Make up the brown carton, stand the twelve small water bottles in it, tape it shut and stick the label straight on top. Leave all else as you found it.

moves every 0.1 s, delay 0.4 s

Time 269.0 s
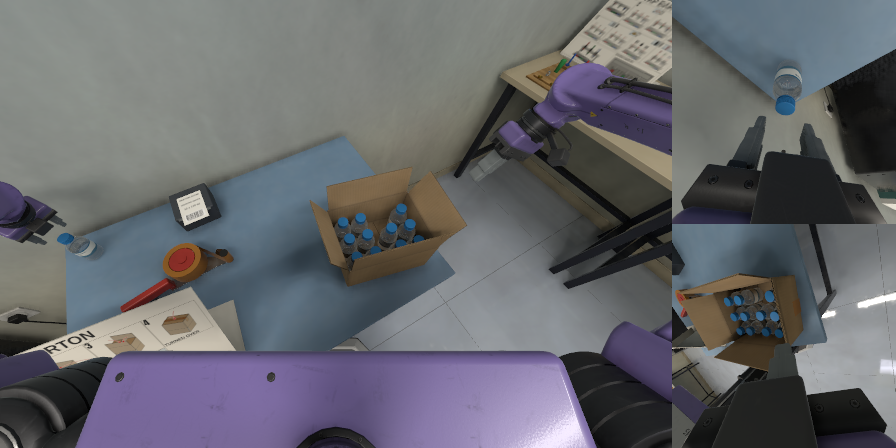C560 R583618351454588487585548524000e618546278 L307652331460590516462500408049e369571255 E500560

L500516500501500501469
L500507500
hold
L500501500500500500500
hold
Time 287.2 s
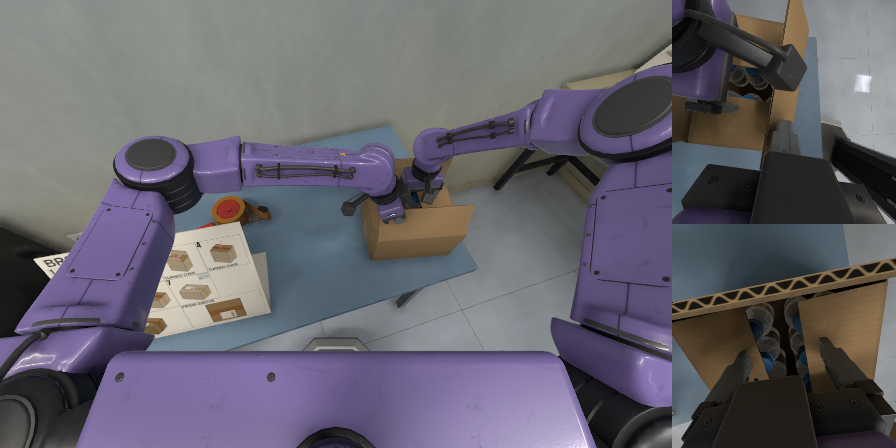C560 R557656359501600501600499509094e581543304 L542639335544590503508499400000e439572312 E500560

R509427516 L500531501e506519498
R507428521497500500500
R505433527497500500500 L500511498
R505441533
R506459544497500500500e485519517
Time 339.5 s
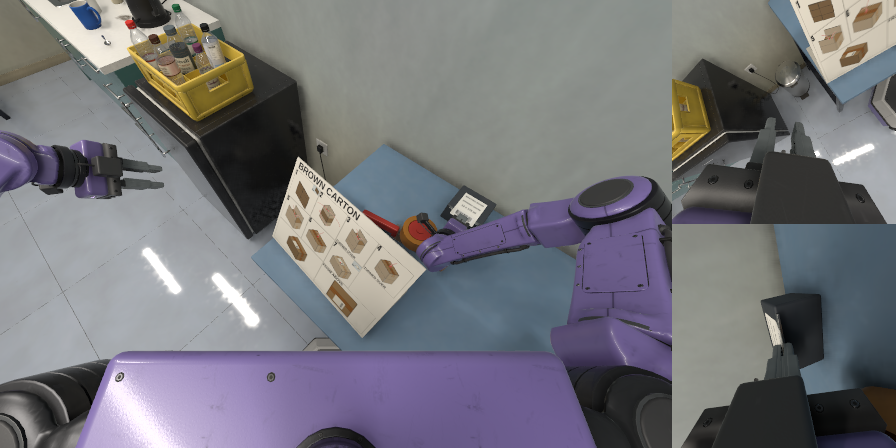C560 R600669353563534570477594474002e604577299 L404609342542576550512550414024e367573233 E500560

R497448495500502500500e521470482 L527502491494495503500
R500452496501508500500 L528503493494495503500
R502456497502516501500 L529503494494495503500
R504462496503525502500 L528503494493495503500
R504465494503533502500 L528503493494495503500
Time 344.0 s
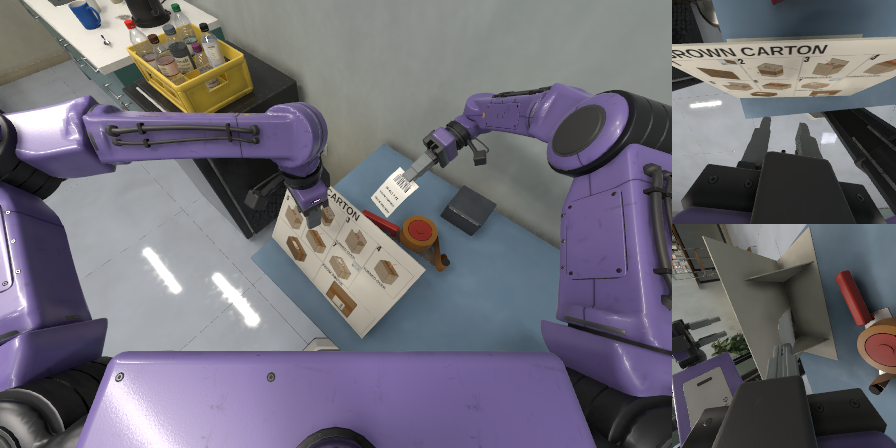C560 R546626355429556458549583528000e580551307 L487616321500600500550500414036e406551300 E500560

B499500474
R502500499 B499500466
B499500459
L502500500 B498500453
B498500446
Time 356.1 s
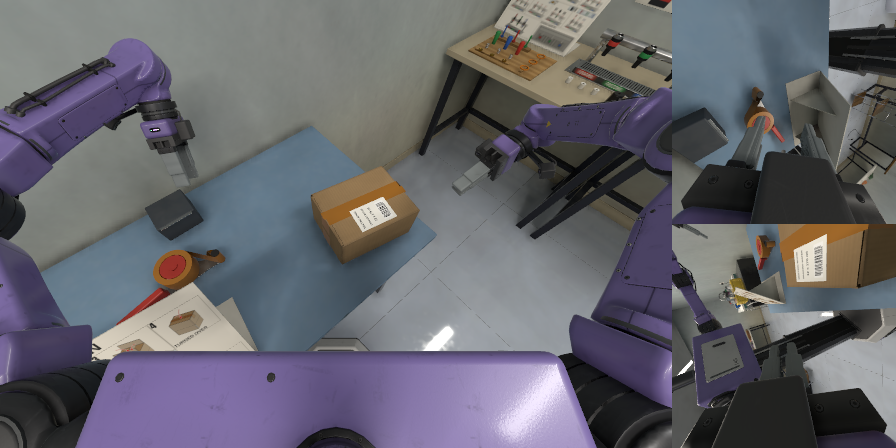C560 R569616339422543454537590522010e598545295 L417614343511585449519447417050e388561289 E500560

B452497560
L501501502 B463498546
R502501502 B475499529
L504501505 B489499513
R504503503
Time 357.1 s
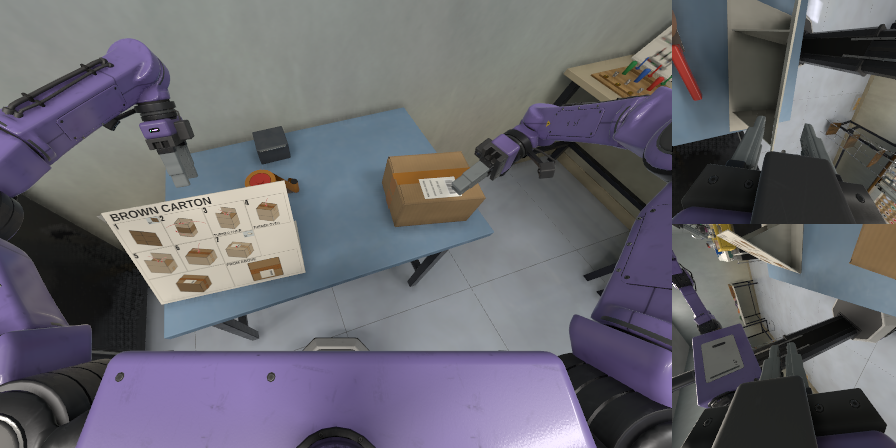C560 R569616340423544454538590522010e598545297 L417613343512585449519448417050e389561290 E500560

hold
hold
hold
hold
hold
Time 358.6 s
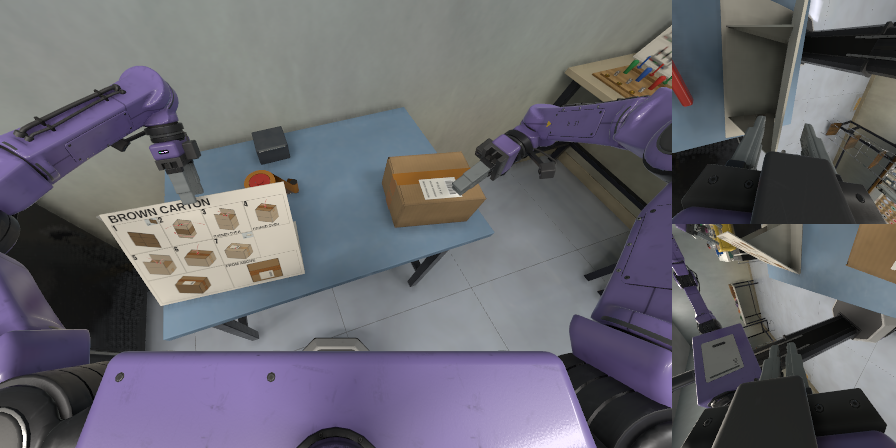C560 R570616340423544454538590522010e598545297 L418623337512585449520448417050e385566286 E500560

hold
hold
hold
hold
hold
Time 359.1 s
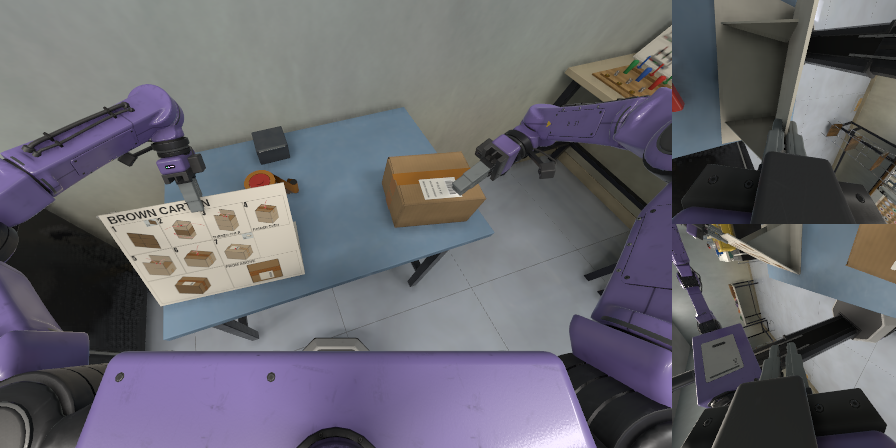C560 R570616339423544454538590522010e598545296 L419629334512585449520448417007e383568284 E500560

L500498500
L500491500
L502482500e500495500
L513476504e505491505
L528475509e512491513
L547479515e523492525
L559488519
L554503518
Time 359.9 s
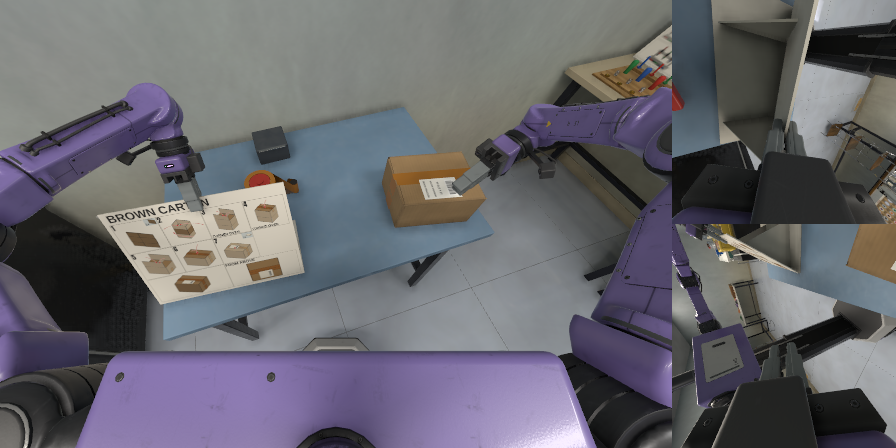C560 R570616339423544454538590522010e598545296 L419627334512585449519448417007e383567284 E500560

L541517513499499499500
L523525507
L511525503
L503518500
L501510500500500500540
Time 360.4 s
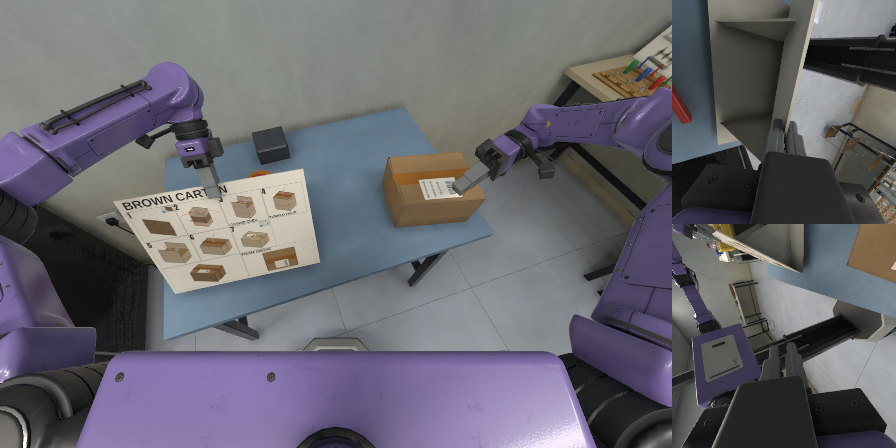C560 R570616339423544454538590522010e598545296 L435621339511586450520448417007e392566293 E500560

L501505499500500500540
L501502499500500500526
hold
L499500500
L499500500
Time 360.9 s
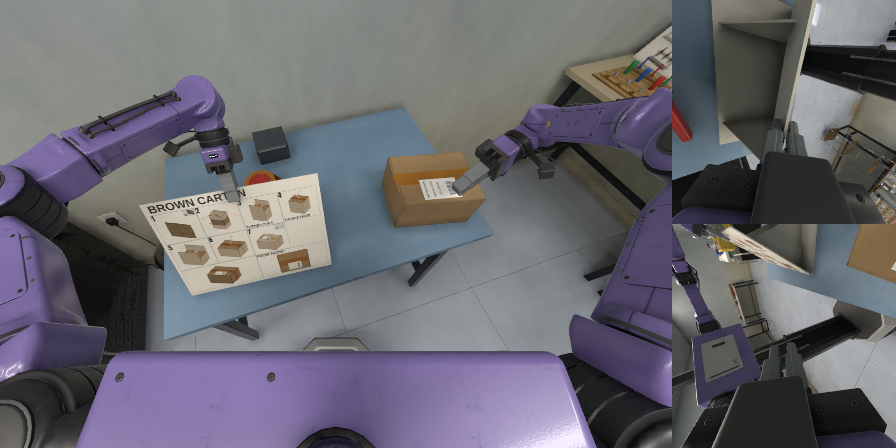C560 R570616339423544454538590522010e598545297 L439629341513585449520447417040e394569295 E500560

hold
hold
R505492495 L499488506
R510484490500500500540 L497476514
R514476485500500500540 L494460523e515483510
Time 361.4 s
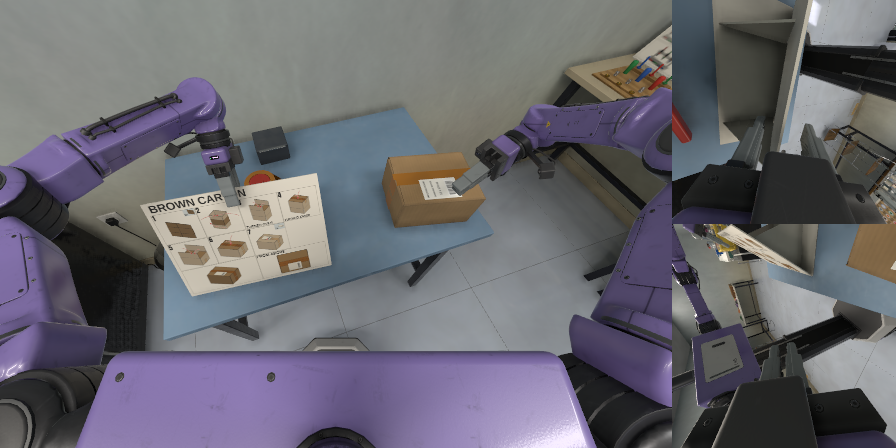C560 R570616339423544454538590522010e598545297 L439629341513585449520447417051e394569295 E500560

R516473483500500500540 L493450529501500501540
R517472482500500500540 L493444532501500500540
R516473483500500500540 L493444533501500500532
R512479488500500500513 L494457525e529472513
hold
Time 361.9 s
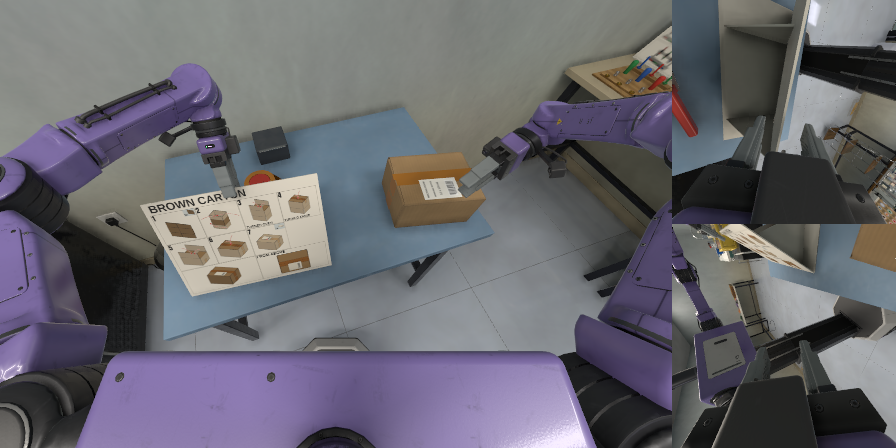C560 R572612337423544454538590522052e600542294 L438622345513585449520447418051e396566296 E500560

hold
R501498499
L499499501
hold
hold
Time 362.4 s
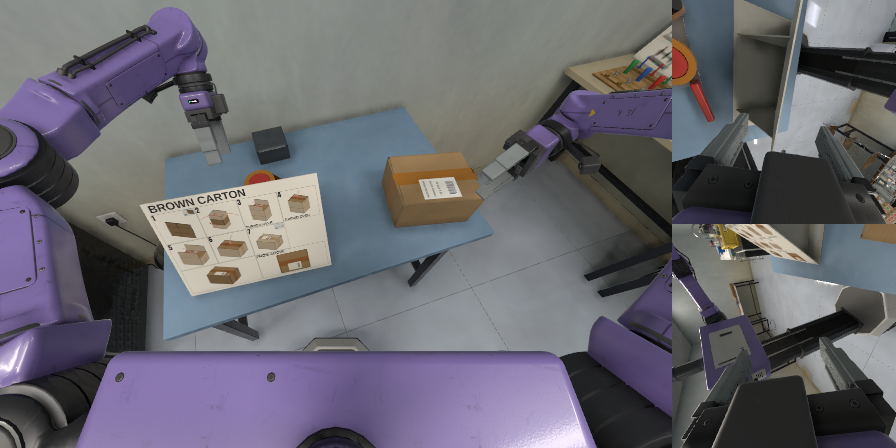C560 R577604332422544455538590522094e603535287 L436606354513585449520448417094e405556301 E500560

hold
hold
hold
hold
hold
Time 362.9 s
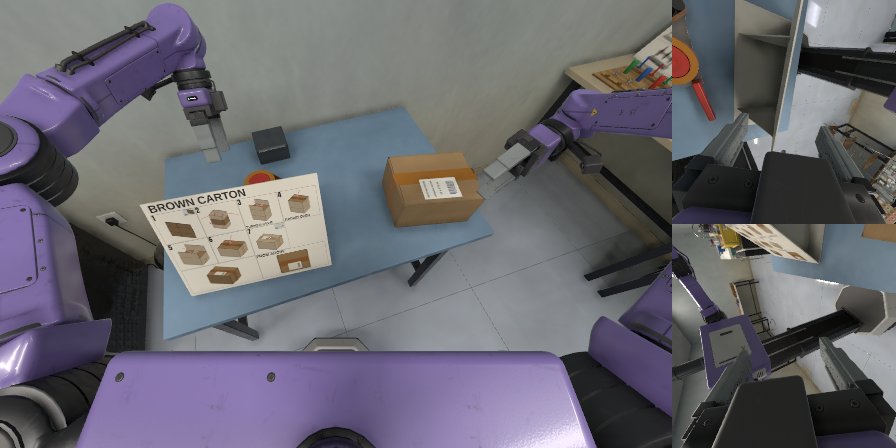C560 R577603332422544455538590522094e604535287 L436605355513585449520448417094e406555301 E500560

hold
hold
hold
hold
hold
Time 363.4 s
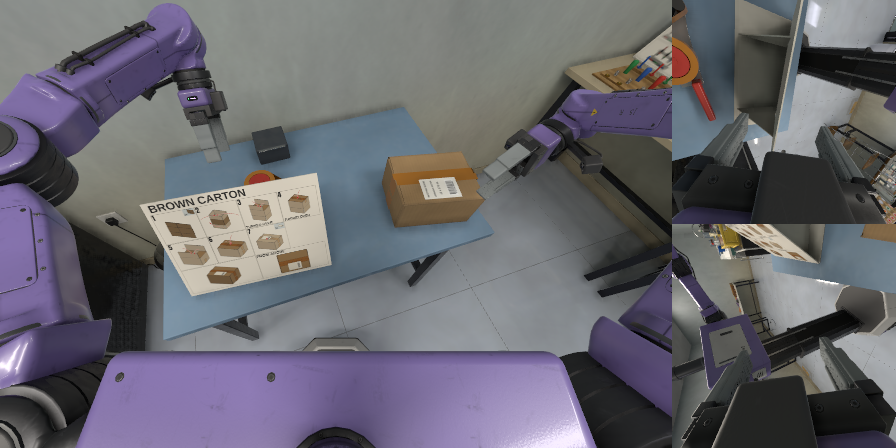C560 R577603332422544455538590522094e604535287 L436605355513585449520448417094e406555301 E500560

done
